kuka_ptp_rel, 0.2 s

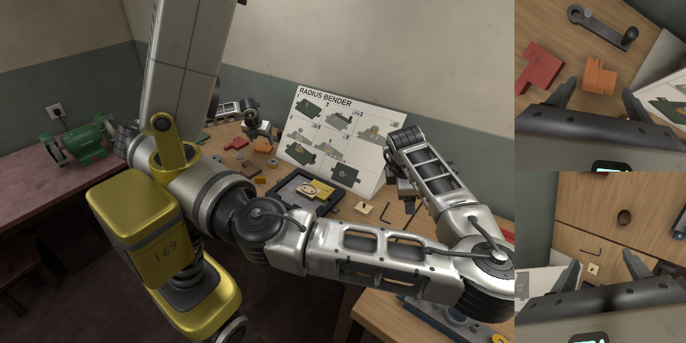R joints 104 71 -98 116 -105 81 107, 463 -332 185, 39 -11 -91, -81 -51 -29, 78. L joints 58 45 -59 92 -133 83 58, 560 279 62, 40 13 -91, 32 -95 0, 83. Torso joints 481. Base. Camera -163 -442 702, 54 57 -62, 69 -72 -6

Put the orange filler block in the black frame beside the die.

R: PTP_REL {A1 0.00, A2 0.06, A3 0.00, A4 0.04, A5 -0.01, A6 -0.01, A7 -0.01}
L: PTP_REL {A1 -1.45, A2 -0.15, A3 -0.56, A4 -0.56, A5 -1.09, A6 -1.78, A7 0.41}
